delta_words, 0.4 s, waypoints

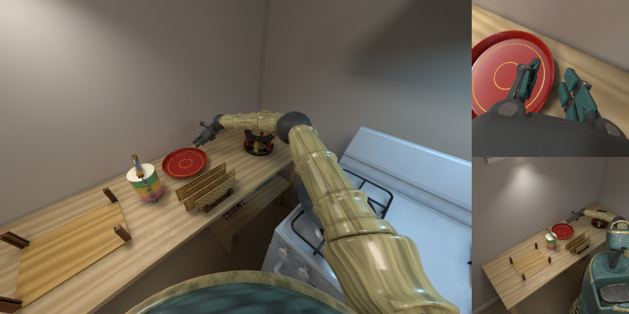R -245 603 865, -68 73 13, 47 29 83, 46. Base. Head -8 40. Camera 699, 0 64 76, 100 0 0

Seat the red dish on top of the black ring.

R left 14 down 48 away 6 tipaway 0 B500500500
